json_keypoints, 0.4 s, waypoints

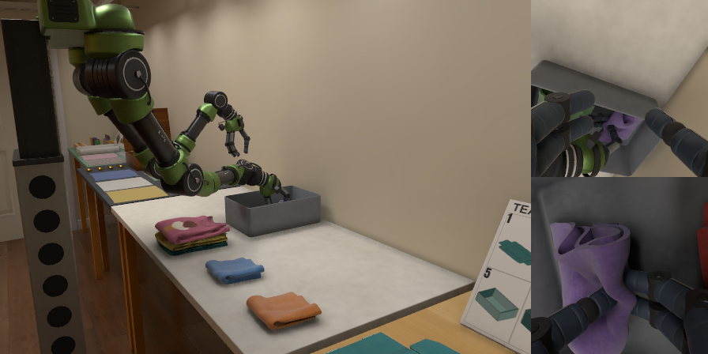R 714 65 44, 44 -8 -89, -90 0 -44, 3, tips 0 -9 142, 12 11 145, -12 11 145. L 634 267 261, 14 -14 -98, 93 36 8, 41, tips 0 30 146, 12 -28 147, -12 -29 147. Base. Camera -128 -1389 538, 46 86 -21, 88 -47 -3
{"right": {"points": [661.3, 73.8, 151.3, 724.5, 64.7, 49.1, 703.9, 64.7, 38.9], "thumb": [0.0, -9.0, 141.6], "index": [11.5, 10.7, 144.5], "middle": [-11.5, 11.4, 144.9]}, "left": {"points": [617.3, 283.3, 378.2, 662.5, 277.4, 263.1, 605.8, 255.7, 258.0], "thumb": [0.0, 29.8, 145.8], "index": [11.5, -28.1, 147.0], "middle": [-11.5, -28.6, 146.6]}, "base": [0.0, 0.0, 0.000]}

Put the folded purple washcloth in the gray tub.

{"right": {"points": [658.5, 73.5, 150.3, 718.7, 64.8, 46.3, 700.6, 64.9, 37.8], "thumb": [0.0, 14.3, 127.8], "index": [11.5, -8.7, 135.4], "middle": [-11.5, -9.1, 134.8]}, "left": {"points": [617.4, 283.4, 378.2, 662.6, 277.6, 263.0, 605.8, 255.8, 258.0], "thumb": [0.0, 30.1, 145.7], "index": [11.5, -27.4, 146.9], "middle": [-11.5, -28.7, 146.5]}, "base": [0.1, -0.1, 0.000]}
